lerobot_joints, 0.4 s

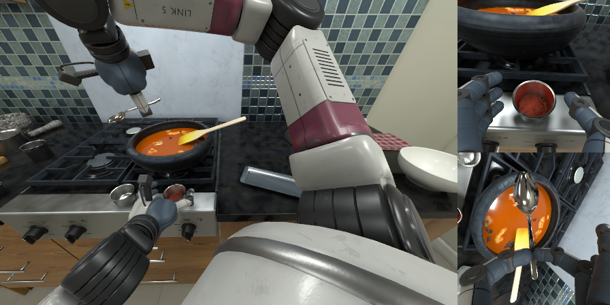R joints 151 40 69 107 93 99 -101, 572 -266 1192, 44 -38 -81, 79 -25 56, 0, tips 0 -11 129, 23 87 141, 0 6 132, -23 87 140. L joints 67 6 103 121 14 69 -40, 465 -215 973, 54 -74 -40, -81 -59 0, 86, tips 0 52 145, 23 -51 147, 0 -51 146, -23 -51 147. Torso joints 159. Camera 163 -72 1317, 48 -67 -57, -81 -58 0
{"right_j1.pos": 150.5, "right_j2.pos": 39.9, "right_j3.pos": 69.3, "right_j4.pos": 106.5, "right_j5.pos": 92.8, "right_j6.pos": 99.0, "right_j7.pos": -101.3, "right_grip.pos": 0, "right_thumb_x.pos": 0.0, "right_thumb_y.pos": -11.4, "right_thumb_z.pos": 129.0, "right_index_x.pos": 23.0, "right_index_y.pos": 87.2, "right_index_z.pos": 140.7, "right_middle_x.pos": 0.0, "right_middle_y.pos": 6.5, "right_middle_z.pos": 131.5, "right_ring_x.pos": -23.0, "right_ring_y.pos": 87.1, "right_ring_z.pos": 140.0, "left_j1.pos": 67.2, "left_j2.pos": 6.4, "left_j3.pos": 103.5, "left_j4.pos": 121.2, "left_j5.pos": 13.7, "left_j6.pos": 68.7, "left_j7.pos": -40.2, "left_grip.pos": 68, "left_thumb_x.pos": 0.0, "left_thumb_y.pos": 52.3, "left_thumb_z.pos": 144.8, "left_index_x.pos": 23.0, "left_index_y.pos": -51.0, "left_index_z.pos": 146.8, "left_middle_x.pos": 0.0, "left_middle_y.pos": -51.3, "left_middle_z.pos": 146.5, "left_ring_x.pos": -23.0, "left_ring_y.pos": -50.6, "left_ring_z.pos": 146.7, "t1.pos": 159.3}

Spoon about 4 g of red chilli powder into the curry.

{"right_j1.pos": 150.6, "right_j2.pos": 39.9, "right_j3.pos": 69.4, "right_j4.pos": 106.5, "right_j5.pos": 92.8, "right_j6.pos": 99.0, "right_j7.pos": -101.3, "right_grip.pos": 0, "right_thumb_x.pos": 0.0, "right_thumb_y.pos": -8.5, "right_thumb_z.pos": 127.6, "right_index_x.pos": 23.0, "right_index_y.pos": 87.1, "right_index_z.pos": 140.7, "right_middle_x.pos": 0.0, "right_middle_y.pos": -1.3, "right_middle_z.pos": 125.9, "right_ring_x.pos": -23.0, "right_ring_y.pos": 87.2, "right_ring_z.pos": 140.0, "left_j1.pos": 65.9, "left_j2.pos": 6.3, "left_j3.pos": 102.6, "left_j4.pos": 119.4, "left_j5.pos": 12.0, "left_j6.pos": 66.6, "left_j7.pos": -40.4, "left_grip.pos": 69, "left_thumb_x.pos": 0.0, "left_thumb_y.pos": 52.7, "left_thumb_z.pos": 145.5, "left_index_x.pos": 23.0, "left_index_y.pos": -51.3, "left_index_z.pos": 146.8, "left_middle_x.pos": 0.0, "left_middle_y.pos": -51.4, "left_middle_z.pos": 147.2, "left_ring_x.pos": -23.0, "left_ring_y.pos": -50.9, "left_ring_z.pos": 146.7, "t1.pos": 159.0}
